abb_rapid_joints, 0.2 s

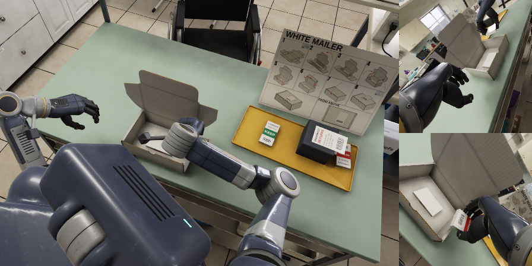R joints 0 68 -68 102 29 -106 58, 438 68 977, 8 -12 -99, 95 32 3, 45, tips 13 14 124, 21 73 125, 4 74 125, -12 71 122, -27 70 109. L joints 76 39 -20 104 80 -115 -45, 364 388 995, 20 -17 -97, -74 62 -26, 33, tips 15 -22 124, 21 -71 125, 4 -71 125, -13 -71 122, -27 -73 109. Torso joints 549. Base. Camera 11 -109 1753, 51 17 -84, 37 -93 4
T_ROB_R: MoveAbsJ [-0.4,67.7,-67.9,102.3,29.4,-106.0,57.7], vmax, fine, tool0;
T_ROB_R: g_MoveTo 44.5;
T_ROB_R: Set_thumb [13.5,14.1,124.2];
T_ROB_R: Set_index [20.9,73.2,125.1];
T_ROB_R: Set_middle [4.3,74.0,125.2];
T_ROB_R: Set_ring [-12.5,70.6,121.8];
T_ROB_R: Set_little [-27.0,70.0,109.0];
T_ROB_L: MoveAbsJ [75.9,39.0,-19.8,104.5,79.6,-115.4,-44.9], vmax, fine, tool0;
T_ROB_L: g_MoveTo 33.2;
T_ROB_L: Set_thumb [14.9,-22.5,124.1];
T_ROB_L: Set_index [20.9,-70.6,125.5];
T_ROB_L: Set_middle [4.0,-70.9,125.1];
T_ROB_L: Set_ring [-12.8,-71.2,122.0];
T_ROB_L: Set_little [-27.4,-72.9,108.7];
Set_torso [549.3];
Set_base [0.0,0.0,0.0];

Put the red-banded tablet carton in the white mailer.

T_ROB_R: MoveAbsJ [-12.4,70.5,-67.4,90.2,26.0,-109.6,65.9], vmax, fine, tool0;
T_ROB_R: g_MoveTo 30.1;
T_ROB_R: Set_thumb [14.8,33.0,121.3];
T_ROB_R: Set_index [20.3,64.1,123.6];
T_ROB_R: Set_middle [4.6,67.0,123.2];
T_ROB_R: Set_ring [-12.4,69.1,121.7];
T_ROB_R: Set_little [-27.0,69.8,109.0];
T_ROB_L: MoveAbsJ [75.9,39.0,-19.8,104.5,79.6,-115.3,-45.0], vmax, fine, tool0;
T_ROB_L: g_MoveTo 33.0;
T_ROB_L: Set_thumb [15.1,-22.4,124.1];
T_ROB_L: Set_middle [4.0,-71.4,125.0];
T_ROB_L: Set_little [-27.5,-73.1,108.7];
Set_base [-0.1,0.2,0.0];
